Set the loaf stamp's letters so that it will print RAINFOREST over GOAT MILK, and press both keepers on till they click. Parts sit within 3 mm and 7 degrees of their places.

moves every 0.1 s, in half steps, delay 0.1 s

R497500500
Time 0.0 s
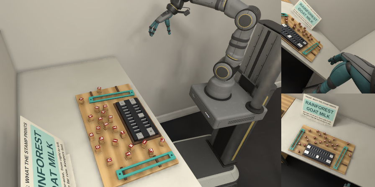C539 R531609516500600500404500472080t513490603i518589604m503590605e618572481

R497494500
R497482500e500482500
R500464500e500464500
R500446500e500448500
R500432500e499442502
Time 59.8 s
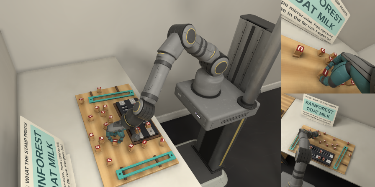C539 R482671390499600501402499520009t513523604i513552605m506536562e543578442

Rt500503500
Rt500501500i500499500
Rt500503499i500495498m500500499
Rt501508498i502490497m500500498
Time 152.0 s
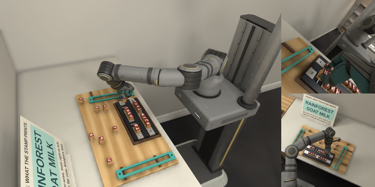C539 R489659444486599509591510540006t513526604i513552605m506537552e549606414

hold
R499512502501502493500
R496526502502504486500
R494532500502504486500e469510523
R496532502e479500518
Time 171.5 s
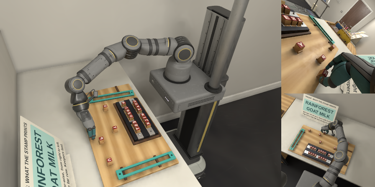C539 R457670397500600500547500412014t513520604i513558605m505536563e493609476

Rt500504500i500495500
Rt500504500i500495500
hold
Rt500501500i500497499
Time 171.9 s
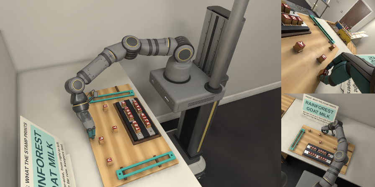C539 R457671397500600500547500412007t513525605i513553606m505536563e493610476

Rt500506498i501492497m500501498
Rt501511496i502488495m501500497
Rt501514496i502487496
Rt501514496m500500497
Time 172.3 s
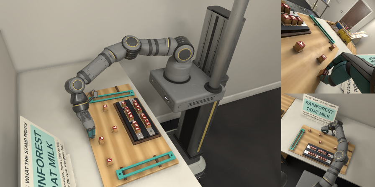C539 R457671397500600500547500412006t513525604i513551605m505537561e493610476

Rm500500497
hold
R502498501m500500497
R502496501
R502484501
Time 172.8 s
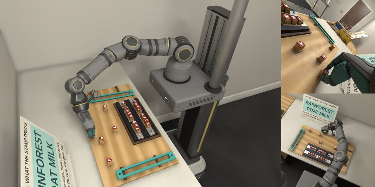C539 R457671397500600500547500412005t513526604i513551605m505537557e493610476

R500470500i502487495m500500498
R500454500
R502442501498502499500
R512438508494514498500m500501498
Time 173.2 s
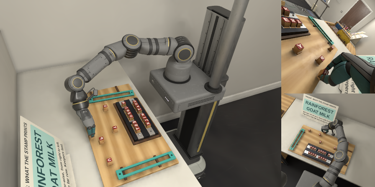C539 R457667397500600500547500412005t513526604i513551605m505537555e493608476

R527442518491532495500
R547458531488558492500
R568476541488578489500
R582492546489590488500
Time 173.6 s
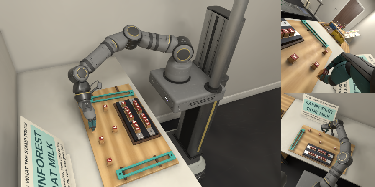C539 R462658399501600496529495404006t513526604i513551605m506538553e495594491

R590500549491596489500
R594504551491598489500
R593506552494598489500
R588508551495596490500
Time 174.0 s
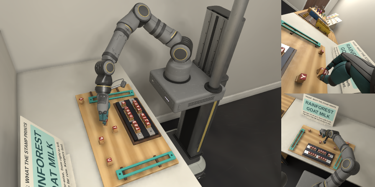C539 R474657405503599490484490402006t513526604i513551605m506538553e505577498

R582504549498594490500
R565498541499580492500
R548492534501566493500
R536490526501552493500e599472457
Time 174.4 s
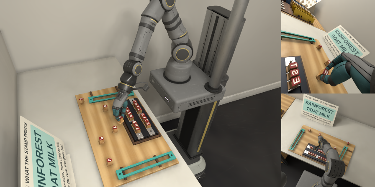C539 R489659413503599487434492425006t513526604i513551605m506538553e534556483

R533492521504544493500e579482471
R532494518505540491500e563488483
R528500517506534487500e546494487
R522504514506530484500
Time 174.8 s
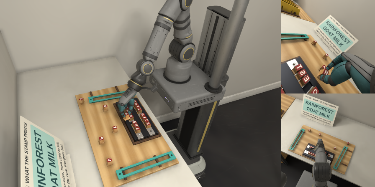C539 R494657416503599488417496444006t513526604i513551605m506538553e545554480

R519508512507526480500
R516510509507522480500
R516510506507516483500
hold
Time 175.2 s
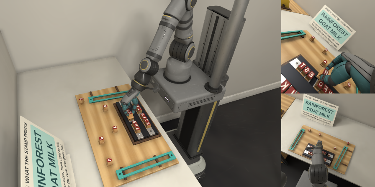C539 R497658418511599491410506457006t513526604i513551605m506538553e546554479

hold
hold
hold
hold
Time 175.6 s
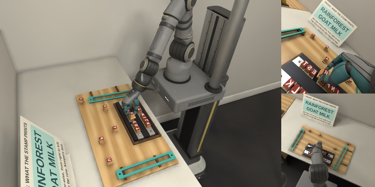C539 R498659418514599492409510459006t513526604i513551605m506538553e546554479

R500512503
R502524501497498500500
R502532501
R502532501
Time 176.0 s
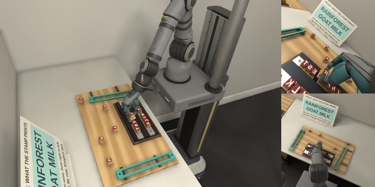C539 R498661418514599491409509459006t513526604i513551605m506538553e545554477

R502526501498500499500
R500520503
R496512502
R495506503502500501500
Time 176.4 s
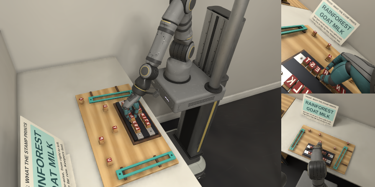C539 R499665418515598491410510458006t513526604i513551605m506538553e544555474

R496506502505500507500
R500508500508500512500
R505510497513500519500
R508510494516500524500t500510497i501491497
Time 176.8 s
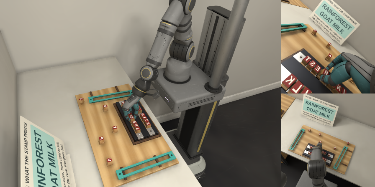C539 R498667419512599493409508459006t513526604i513551605m506538553e544556473

R507506495511500521500t500503499i500497499
R503504497t500499500i500501500
R500500500503500505500t500499500i500501500
R500500500t500498500i500502500
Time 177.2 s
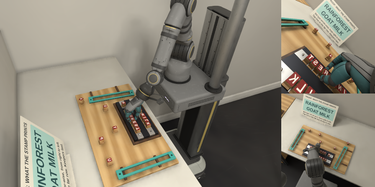C539 R499668418501600499409500459008t513524604i513552605m506538553e545557470

Rt500498500i500502500
Rt500495500i500505500m500500501
Rt500496500i500505500m500500503
Rm500500505
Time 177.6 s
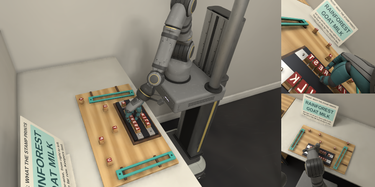C539 R499668418500600500409500459013t513521604i513556605m506538553e545557470

Rt500499500m500500505
Rm500500505
R499498502
R499494502
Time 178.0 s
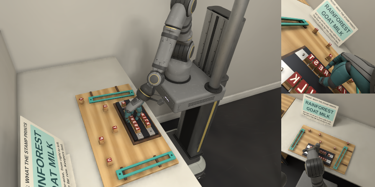C539 R499668418500600500409500459016t513519604i513559605m506537559e545557470

R499480502m500500502
R499464502
R499452502
R499450502m500499501
